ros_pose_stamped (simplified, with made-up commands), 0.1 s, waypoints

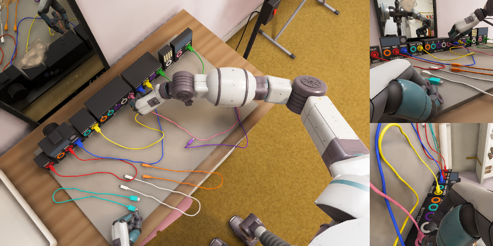R 830 -81 82, 77 6 -63, -5 100 3, 3, tips 24 42 153, 24 75 155, 9 55 80. L 484 238 -6, 14 -55 -82, -94 19 -29, 0, tips 46 -80 125, 28 -56 79, 8 -49 80. Base. Camera 374 84 1095, 22 -22 -95, -70 -71 0
right_pose: {position: {x: 0.8297, y: -0.0807, z: 0.0821}, orientation: {x: -0.018, y: 0.903, z: 0.024, w: 0.428}}
right_gripper: {position: 0.0029}
right_thumb: {thumb_x: 0.0241, thumb_y: 0.0420, thumb_z: 0.1526}
right_index: {index_x: 0.0241, index_y: 0.0753, index_z: 0.1550}
right_middle: {middle_x: 0.0090, middle_y: 0.0553, middle_z: 0.0796}
left_pose: {position: {x: 0.4844, y: 0.2382, z: -0.0063}, orientation: {x: 0.575, y: -0.761, z: 0.277, w: 0.116}}
left_gripper: {position: 0.0000}
left_thumb: {thumb_x: 0.0463, thumb_y: -0.0804, thumb_z: 0.1255}
left_index: {index_x: 0.0279, index_y: -0.0565, index_z: 0.0786}
left_middle: {middle_x: 0.0076, middle_y: -0.0492, middle_z: 0.0797}
base: {forward: 0.0000, left: 0.0000, turn_left: 0.000}

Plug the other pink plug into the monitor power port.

right_pose: {position: {x: 0.8074, y: -0.0858, z: 0.1025}, orientation: {x: -0.017, y: 0.904, z: 0.022, w: 0.427}}
right_gripper: {position: 0.0076}
right_thumb: {thumb_x: 0.0224, thumb_y: 0.0380, thumb_z: 0.1525}
right_index: {index_x: 0.0233, index_y: 0.0785, index_z: 0.1549}
right_middle: {middle_x: 0.0090, middle_y: 0.0543, middle_z: 0.0886}
left_pose: {position: {x: 0.4850, y: 0.2380, z: -0.0164}, orientation: {x: 0.576, y: -0.758, z: 0.281, w: 0.122}}
left_thumb: {thumb_x: 0.0423, thumb_y: -0.0805, thumb_z: 0.1263}
left_index: {index_x: 0.0278, index_y: -0.0563, index_z: 0.0786}
left_middle: {middle_x: 0.0076, middle_y: -0.0489, middle_z: 0.0826}
base: {forward: -0.0002, left: 0.0001, turn_left: 0.000}
